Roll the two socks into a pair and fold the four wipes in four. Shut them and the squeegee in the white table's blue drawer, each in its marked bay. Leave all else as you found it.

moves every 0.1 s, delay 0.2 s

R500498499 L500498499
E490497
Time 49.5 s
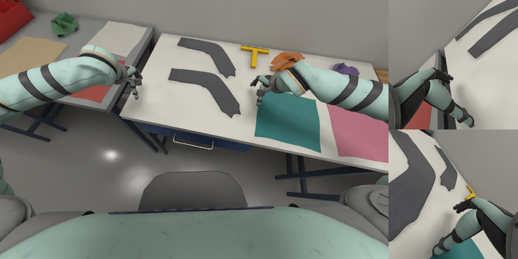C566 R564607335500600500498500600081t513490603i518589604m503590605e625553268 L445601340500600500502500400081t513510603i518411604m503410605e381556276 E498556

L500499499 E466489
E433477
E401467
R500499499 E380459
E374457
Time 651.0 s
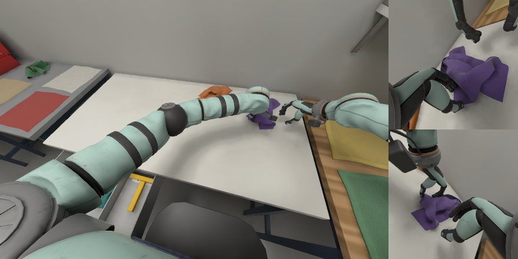C554 R589607335484598511484486598030t513518604i518560605m503560605e627551241 L563619351502600504451505413029t509482604i518440605m503440605e480569306 E515545

Lt504486497i500507498m500504499
Lt503489497i500506498m500504499
Lt502493498i500505499m500503500
Lt501498500i500503500
Lt500503502i500500501
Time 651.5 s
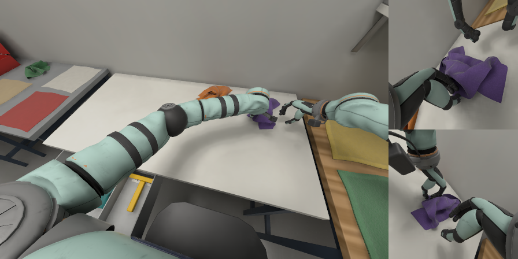C554 R589607335484598511484486598030t513518604i518560605m503560605e626551241 L563620351502600505451505413006t513467601i518450603m504446603e479569306 E515545

Lt499514504i500489503m500495502
Lt499511503i500490503m500497502
Lt499512504i500490503m500497503
Lt499507503i500497502m500500502
Lt500503501i500499500m500499500
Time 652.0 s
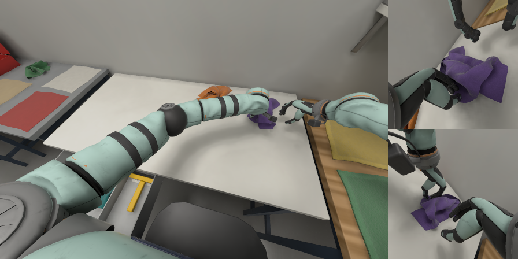C554 R589607335484598512484486598030t513518604i518560605m503560605e626551241 L563620351502600505451506413009t513468602i518448604m504446605e479569306 E515545

Lt500494499i500507498m500503499
Lt501488496i500511497m500505498
Lt501488496i500510497
Lt501491497i499507498m500504499
Lt501493497i499506498
Lm500502499
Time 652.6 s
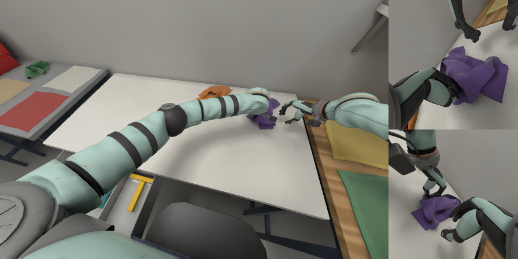C554 R589607335484598511484486598030t513518604i518560605m503560605e626551241 L563620351502600505451505413000t513462601i518454603m504451604e479569306 E515545

Lt500507503i501499502m500501502
Lt501504502i500498501m500498501
Lt500506503i501497502m500498502
Lt500502501i500499500m500499500
Lt501496499i500503499m500502500
Lt502490496i499508497m500505498
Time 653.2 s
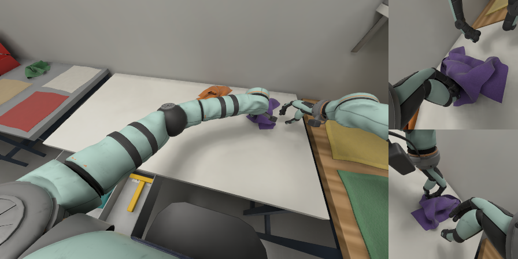C554 R589607335484598512484486598030t513518604i518560605m503560605e626551241 L563620351503600505451506413000t513464603i518454604m504452605e479569306 E515545

Lt502489495
Lt502490496i500507497
Li500508497
Lm500502499
Lt501505503i500498502m500499502
Lt501502503i500501502m500502502
Li500502501
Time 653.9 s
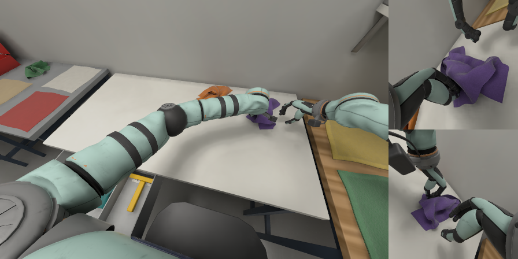C554 R589607335484598511484486598030t513518604i518560605m503560605e626551241 L563620351503600505451506413000t512461602i518456604m503455603e479569306 E515545

Lt501498501i500505499m500505500
Lt501497500i500506498m500506500
Li500505499m500504500
Lt502491497i499508497m500503498
Lt502484494i498513495m501505497
